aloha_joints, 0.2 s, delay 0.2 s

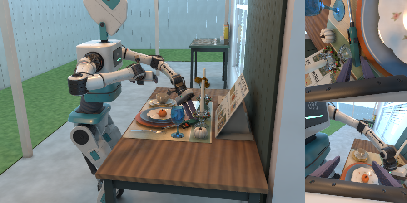R joints 51 81 -52 130 -40 51 -63, 324 -106 261, 0 91 -41, 100 1 0, 118. L joints 74 10 -93 71 62 -44 114, 606 -93 32, 42 -44 -79, -55 57 -61, 31. Torso joints 329. Base. Camera 611 -1765 679, -14 94 -31, 99 14 -3
[1.295, 0.174, -1.629, 1.248, 1.081, -0.766, 1.997, 0.24, 0.891, 1.422, -0.900, 2.273, -0.699, 0.882, -1.097, 0.92, 0.329, 0.000, 0.000, 0.000]

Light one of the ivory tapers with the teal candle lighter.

[1.289, 0.164, -1.629, 1.227, 1.086, -0.759, 1.986, 0.00, 0.892, 1.420, -0.900, 2.271, -0.700, 0.884, -1.096, 0.92, 0.329, 0.000, 0.000, 0.000]
